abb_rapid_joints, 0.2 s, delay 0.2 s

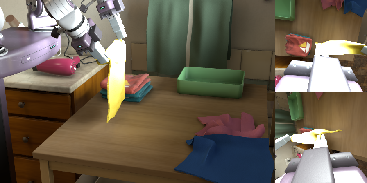R joints 10 -12 53 102 64 41 -64, 418 -118 1060, 33 54 -78, 12 -84 -53, 3. L joints -22 -6 29 115 -20 22 36, 413 75 1091, 40 -2 -92, -7 -100 0, 3. Torso joints 756. Base. Camera 850 -1221 1383, -26 90 -34, 96 28 -1
T_ROB_R: MoveAbsJ [9.8,-11.7,53.3,101.6,64.3,40.6,-63.7], vmax, fine, tool0;
T_ROB_R: g_MoveTo 2.6;
T_ROB_L: MoveAbsJ [-22.4,-6.5,28.8,114.6,-20.4,21.7,36.2], vmax, fine, tool0;
T_ROB_L: g_MoveTo 2.9;
Set_torso [755.8];
Set_base [0.0,0.0,0.0];

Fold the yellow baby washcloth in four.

T_ROB_R: MoveAbsJ [10.1,-9.8,55.2,102.2,62.8,40.3,-65.0], vmax, fine, tool0;
T_ROB_R: g_MoveTo 0.0;
T_ROB_L: MoveAbsJ [-22.9,-5.1,28.9,116.0,-15.9,23.2,33.5], vmax, fine, tool0;
T_ROB_L: g_MoveTo 0.0;
